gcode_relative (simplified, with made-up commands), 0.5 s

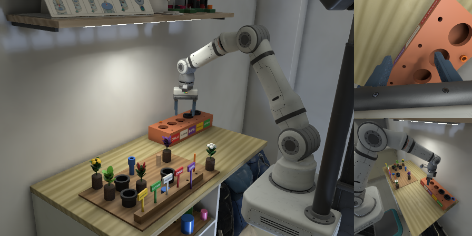R 625 -113 139, 0 -1 -100, 80 60 0, 70. Base. Camera -215 1119 665, 55 -76 -35, -80 -59 3

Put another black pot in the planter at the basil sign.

G91 G1 X-52.5 Y104.8 Z9.1
